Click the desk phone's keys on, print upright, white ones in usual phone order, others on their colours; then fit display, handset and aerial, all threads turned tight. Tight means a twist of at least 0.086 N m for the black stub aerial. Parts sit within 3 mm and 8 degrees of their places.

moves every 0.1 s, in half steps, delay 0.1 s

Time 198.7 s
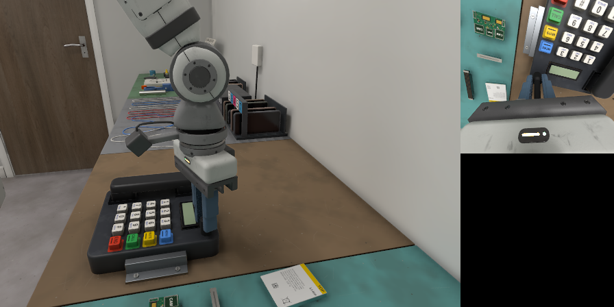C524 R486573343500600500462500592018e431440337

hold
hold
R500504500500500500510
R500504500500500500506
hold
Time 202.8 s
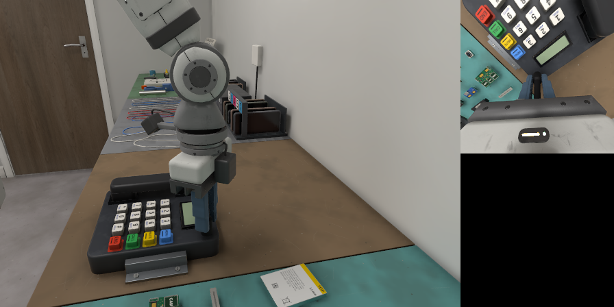C524 R487573343500600500557500582018e431440337

R500500500502620501500
R500500500501620498500
R500500500501620498500
R500500500503620499500
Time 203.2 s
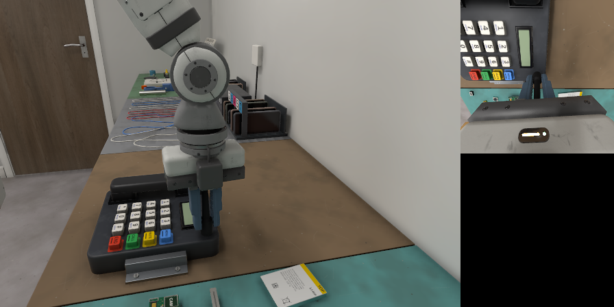C524 R486573343500600499600500507018e431440337

R500500500503620499500
R500500500501620498500
R500500500501620498500
R500500500501620498500
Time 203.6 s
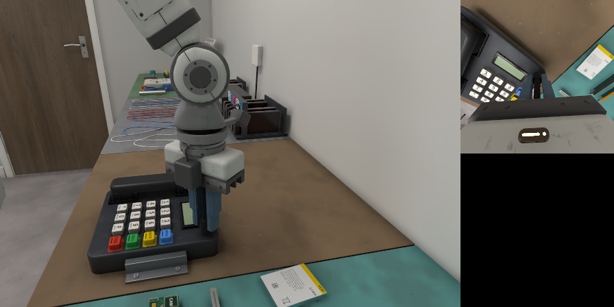C524 R486573343499600500568500427018e431440337

R500500500501620498500
R500500500501620498500
R500500500501620498500
R501500498501620498500
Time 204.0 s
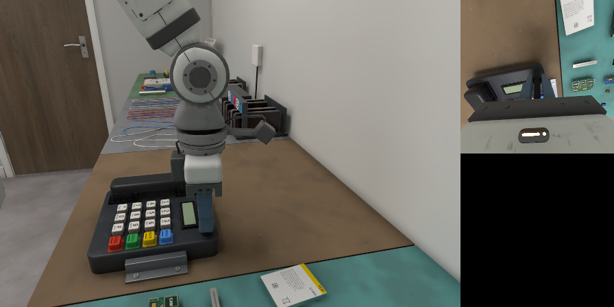C524 R486573343500600500497500400018e431440337

R501500498501620498500
R501500498501620498500
R501500498501620498500
R501500498501620498500
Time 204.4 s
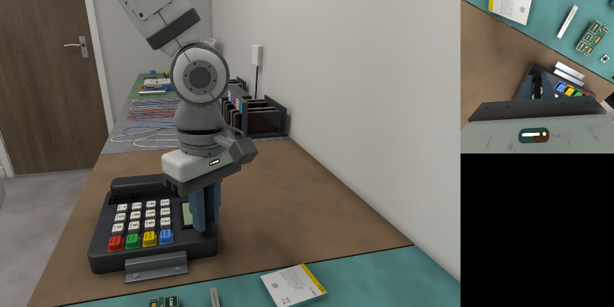C524 R486573343500600500414500449018e431440337

R501500498501620498500
R501500498501620498500
R501500498500620500500
R501500498500620500500
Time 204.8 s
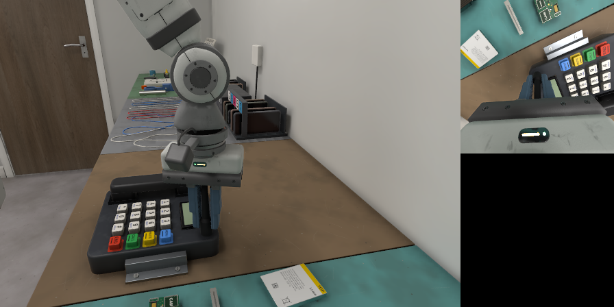C524 R487573343499600500406500535018e431440337

R498500499501620498500
R501500498501612498500
R501500498500572500500
hold
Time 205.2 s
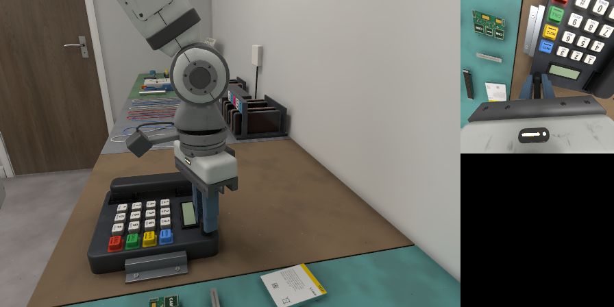C524 R487573343500600500456500590018e431440337

hold
hold
R500500500500500500510
R500500500500500500507
hold
